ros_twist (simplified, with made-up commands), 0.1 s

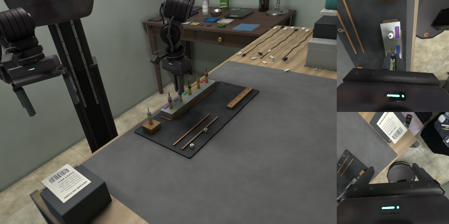R 460 -53 220, 16 7 -99, -16 -98 -10, 110. L 317 341 87, 0 0 -100, -94 -34 0, 12. Base. Camera 1133 91 539, -82 20 -54, 31 94 -13

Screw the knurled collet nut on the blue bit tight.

right_twist: {linear: {x: 0.000, y: 0.000, z: 0.000}, angular: {x: 0.00, y: 0.00, z: 0.00}}
right_gripper: {position: 0.110}
left_twist: {linear: {x: 0.000, y: 0.000, z: 0.000}, angular: {x: -0.01, y: 0.00, z: -1.64}}
left_gripper: {position: 0.010}
cmd_vel: {linear: {x: 0.000, y: 0.000}, angular: {z: 0.00}}
